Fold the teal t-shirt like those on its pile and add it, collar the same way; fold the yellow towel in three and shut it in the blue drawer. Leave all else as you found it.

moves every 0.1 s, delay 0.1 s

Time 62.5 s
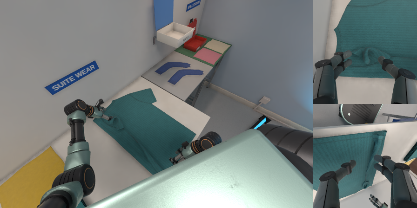C554 R522674289449586495447463424041t500470646i512529647m488529646e599606230 L416670354524588540578507438061t500540645i512462647m488462646e429619256 E478554

L499499499
L498499497 B501499499
L496499495 B501497498
L494500494 B502496497
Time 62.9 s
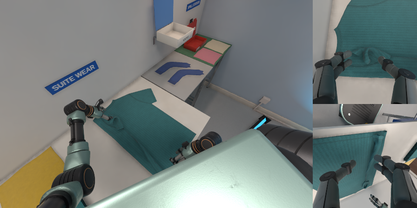C554 R522673289449586495447463424041t500470646i512529647m488529646e600606230 L415670354524588540578507438061t500540645i512462647m488462646e429619256 E478554

L493499493500499500500 B503495496
L492499491 B503494495
L489500489500499500500 B503492494
L488499487500498500500 B504491493
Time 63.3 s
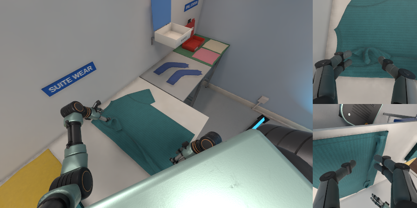C554 R522673289449586495447463424041t500470646i512529647m488529646e600606230 L412670351524588540579507439061t500540645i512462647m488462646e427620253 E478554

L487499485 B505490492
L485499485500499500500 B505490492
L484499484501498500500 B506489491
L482499482 B506488490
